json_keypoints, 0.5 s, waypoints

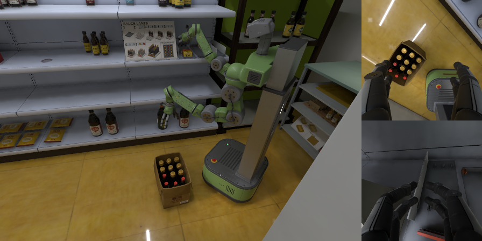R 798 -227 1010, 78 -29 -56, -44 -89 -15, 14, tips 19 -16 147, 18 14 146, -18 13 146, -18 -16 147. L 485 288 587, 0 0 -100, -1 -100 0, 126, tips 19 74 147, 18 -74 147, -18 -74 147, -18 74 147. Base. Camera -294 1176 1489, 48 -63 -60, -78 -62 3
{"right": {"points": [705.1, -192.1, 1076.9, 805.9, -212.1, 1012.6, 791.1, -242.1, 1007.6], "thumb": [18.9, -16.3, 146.7], "index": [18.4, 13.5, 146.5], "middle": [-18.4, 13.2, 146.3], "ring": [-18.4, -16.2, 146.8]}, "left": {"points": [484.8, 288.2, 706.8, 484.4, 215.4, 586.6, 485.1, 361.5, 587.0], "thumb": [18.7, 74.3, 146.8], "index": [18.4, -73.6, 147.2], "middle": [-18.4, -73.9, 146.9], "ring": [-18.4, 73.5, 146.8]}, "base": [0.0, 0.0, 0.000]}

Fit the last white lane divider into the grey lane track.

{"right": {"points": [723.4, -175.8, 1075.6, 825.2, -194.9, 1012.8, 810.9, -224.7, 1007.6], "thumb": [18.9, -16.2, 146.7], "middle": [-18.4, 13.8, 146.4], "ring": [-18.4, -16.8, 147.4]}, "left": {"points": [484.7, 288.5, 706.8, 484.3, 215.5, 586.7, 485.1, 361.6, 586.8], "thumb": [18.7, 75.1, 146.8], "index": [18.4, -73.7, 147.1], "middle": [-18.4, -74.0, 146.8], "ring": [-18.4, 73.6, 146.8]}}
